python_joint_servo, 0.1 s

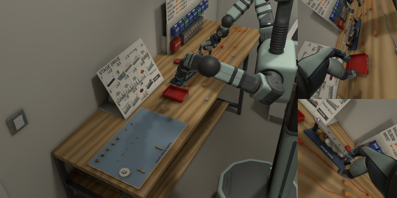R joints 163 40 5 137 40 17 -4, 422 -325 138, 0 0 -100, 94 -34 0, 34, tips 13 16 104, 20 63 106, 5 63 105, -8 34 55. L joints 122 19 54 102 25 -10 -62, 495 -21 137, 0 0 -100, -46 89 0, 36, tips 13 -15 104, 20 -63 105, 6 -64 105, -9 -34 56. Torso joints 744. Base. Camera 187 1446 1203, 26 -74 -62, -96 -28 -7
right.servo_j([2.851, 0.690, 0.091, 2.389, 0.692, 0.299, -0.068])
right.gripper.move(0.034)
right.move_thumb(0.013, 0.016, 0.104)
right.move_index(0.020, 0.063, 0.106)
right.move_middle(0.005, 0.063, 0.105)
right.move_ring(-0.008, 0.034, 0.055)
left.servo_j([2.134, 0.328, 0.950, 1.779, 0.430, -0.172, -1.078])
left.gripper.move(0.036)
left.move_thumb(0.013, -0.015, 0.104)
left.move_index(0.020, -0.063, 0.105)
left.move_middle(0.006, -0.064, 0.105)
left.move_ring(-0.009, -0.034, 0.056)
torso.move(0.744)
base.move(0.000, 0.000, 0.000)

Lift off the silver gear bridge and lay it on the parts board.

right.servo_j([2.854, 0.691, 0.089, 2.391, 0.692, 0.300, -0.068])
right.move_thumb(0.013, 0.015, 0.104)
right.move_index(0.020, 0.063, 0.105)
right.move_middle(0.005, 0.062, 0.105)
left.servo_j([2.135, 0.328, 0.950, 1.781, 0.431, -0.171, -1.076])
left.move_index(0.020, -0.064, 0.105)
left.move_middle(0.006, -0.063, 0.105)
left.move_ring(-0.009, -0.034, 0.055)
base.move(0.007, -0.003, -0.107)
